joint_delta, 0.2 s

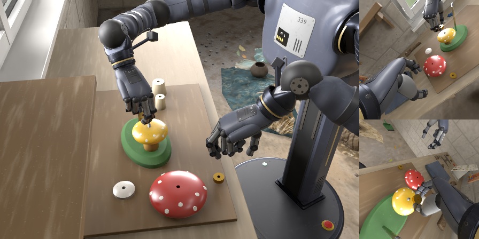R joints 74 28 -64 80 98 -78 -45, 564 -52 166, 1 0 -100, -4 100 0, 22, tips 14 28 124, 24 66 125, 6 65 125, -10 43 56, -22 42 51. L joints 64 66 -50 126 75 -75 26, 470 220 215, 0 0 -100, -86 50 0, 54, tips 15 -12 124, 23 -81 125, 6 -81 126, -10 -40 66, -21 -39 59. Torso joints 623. Base. Camera 859 674 793, -38 -67 -64, -87 50 -1

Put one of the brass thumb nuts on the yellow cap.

R492503496517506494488485t501512497i499494498m501495498r500500500l501500500 L499500500500499501500501t500500500i500500500m499499500r500500499l500500499
